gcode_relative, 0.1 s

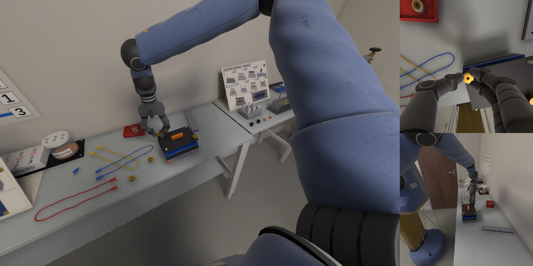R 708 -59 120, 0 -1 -100, -19 -98 0, 12, tips 0 -17 176, 15 15 177, -15 19 178. Base. Camera 135 -37 593, 69 -29 -66, -39 -92 0

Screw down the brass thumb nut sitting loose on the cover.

G91 G1 X0.4 Y-0.2 Z0.1 A-0.2 B0.1 C-9.6 S0.0
